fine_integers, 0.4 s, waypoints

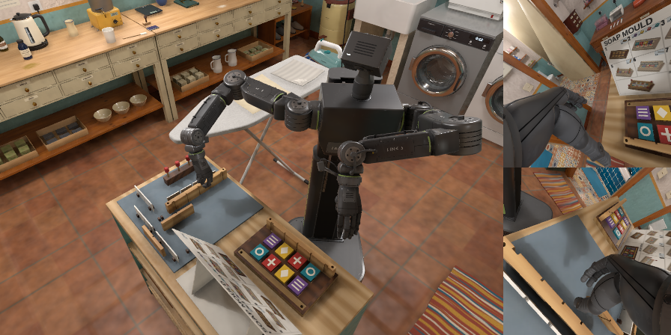R 174 -580 942, -3 -33 -95, 60 75 -28, 26, tips 13 20 105, 20 58 105, 5 59 105, -9 34 55, -18 32 50. L 489 -91 1141, 0 0 -100, -100 0 0, 81, tips 13 10 103, 18 -89 104, 3 -90 105, -11 -90 102, -24 -88 86. Base. Camera 1101 -272 1936, -71 -8 -70, -9 100 -2
17377,-58027,94159,9594,28657,-4920,2622,1250,1981,10458,2007,5836,10524,516,5889,10536,-868,3427,5503,-1804,3241,4967,48868,-9124,114141,22225,-22197,-40,8060,1265,1033,10331,1775,-8903,10426,331,-8952,10525,-1056,-9012,10209,-2364,-8791,8572,0,0,0

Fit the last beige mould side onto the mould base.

15547,-61129,92456,11436,27866,-5622,2623,1223,1915,10456,2010,5830,10526,567,5899,10539,-874,3434,5443,-1769,3315,4973,48882,-9145,114125,22225,-22197,-45,8060,1265,1033,10331,1775,-8903,10426,331,-8952,10525,-1056,-9012,10209,-2364,-8791,8572,1,0,-1
